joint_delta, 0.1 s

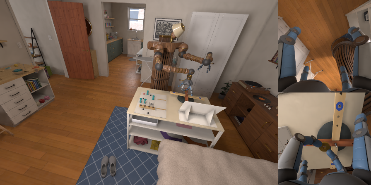R joints 33 85 -95 99 86 -87 -27, 651 -84 985, 0 -1 -100, -8 100 -1, 29, tips 0 -25 162, 129 0 171, 0 23 162, -120 0 176. L joints 7 87 84 126 -92 -96 30, 250 667 1079, 0 0 -100, 95 -31 0, 195, tips 0 110 179, 110 0 179, 0 -110 179, -110 0 179. Torso joints 348. Base. Camera 1700 -1247 1790, -78 34 -53, 37 93 6

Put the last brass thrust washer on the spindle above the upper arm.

R453496500487496505530485t500505497i500500500m500494496r500500500 L500500501500500500500500
